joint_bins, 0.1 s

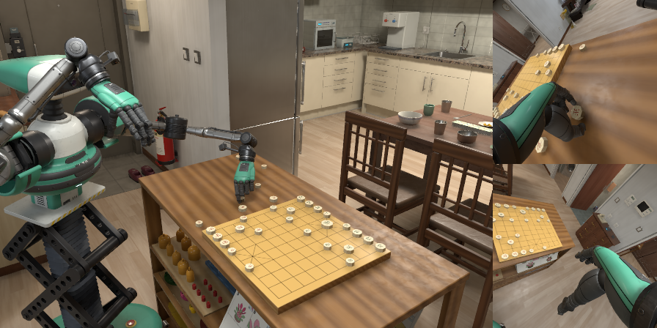R joints 121 46 -64 99 -97 107 -129, 466 -171 428, 0 0 -100, 100 0 0, 96, tips 15 -12 123, 21 106 124, 4 106 125, -13 107 122, -28 104 102. L joints 62 57 -53 68 107 -79 -78, 536 343 16, 1 0 -100, -18 98 -1, 27, tips 15 -17 124, 15 -76 125, 7 -44 75, -10 -40 66, -21 -39 60. Torso joints 253. Base. Camera 1076 -924 751, -35 85 -40, 93 37 -2

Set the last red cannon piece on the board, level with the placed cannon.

128 128 128 128 128 128 128 255 128 128 128 128 128 128 128 128 128 128 128 128 128 128 128 128 128 128 128 128 128 128 55 128 128 128 128 128 128 128 128 128 128 128 128 128 128 128 128 128 128 128
